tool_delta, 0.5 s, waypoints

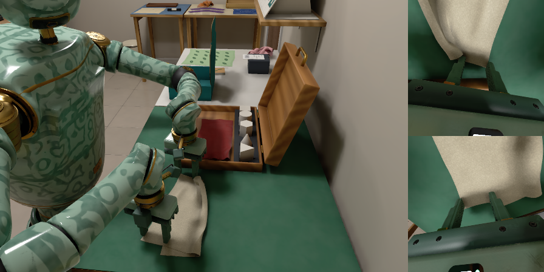R -122 561 419, 0 100 -1, 94 0 -34, 50. L -58 558 629, 0 100 0, -94 0 35, 41. Base. Camera 1360, -1 56 83, 100 1 0

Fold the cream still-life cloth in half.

R501499506500500500497 L501500506500500500500 B500500500
